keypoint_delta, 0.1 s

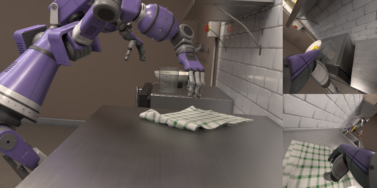R 189 151 1102, 1 100 -3, 26 -3 -97, 39, tips 15 20 124, 21 74 125, 4 74 125, -13 75 122. L -28 71 1691, 0 100 0, -75 0 -66, 96, tips 15 12 123, 21 -106 124, 4 -106 125, -13 -107 122. Camera 1144, 1 15 99, 100 -6 0

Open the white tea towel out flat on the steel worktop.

R512503519493501495510500501t500499500i500500500m500500500r500500500 L500500500
